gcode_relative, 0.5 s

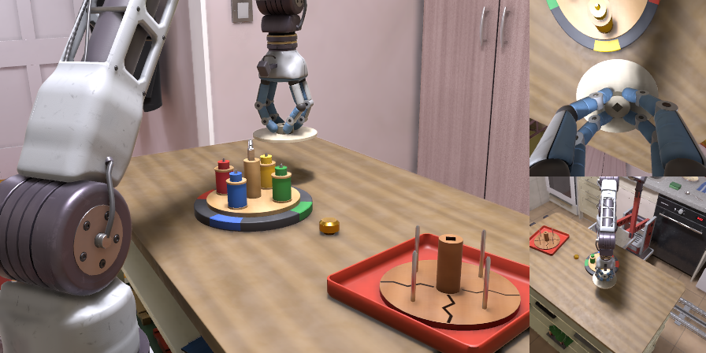R 802 376 118, 0 1 -100, -59 80 0, 12, tips 19 -14 146, 18 14 146, -18 15 146, -18 -16 146. Base. Camera 251 -664 373, 42 86 -30, 89 -44 -4

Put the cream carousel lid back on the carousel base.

G91 G1 X-65.1 Y-61.2 Z60.8 A0.1 B-0.1 C-0.5 S0.3
